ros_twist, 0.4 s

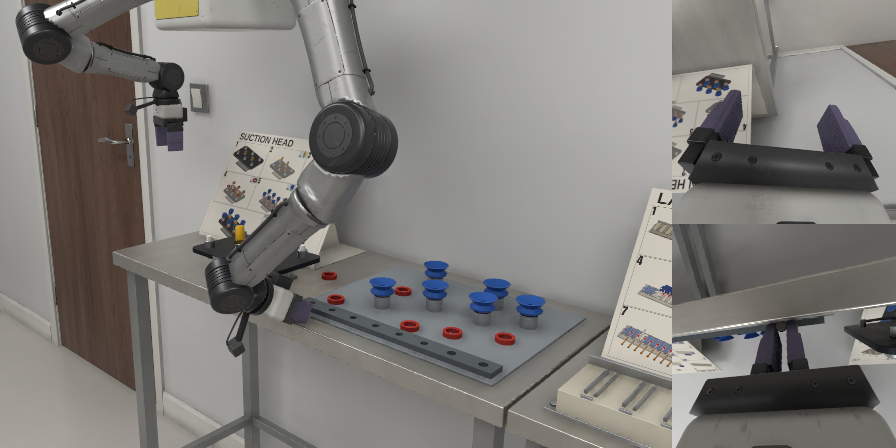R 39 -245 19, 85 18 -50, -21 98 0, 10. L 24 475 231, 0 0 -100, 0 100 0, 94. Base. Camera -477 -1253 489, 49 83 -26, 86 -50 1

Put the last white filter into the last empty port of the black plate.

right_twist: {linear: {x: 0.019, y: 0.010, z: 0.087}, angular: {x: -0.03, y: 0.12, z: 0.00}}
right_gripper: {position: 0.000}
left_twist: {linear: {x: 0.000, y: 0.000, z: 0.000}, angular: {x: 0.00, y: 0.00, z: 0.00}}
left_gripper: {position: 0.094}
cmd_vel: {linear: {x: 0.000, y: 0.000}, angular: {z: 0.000}}
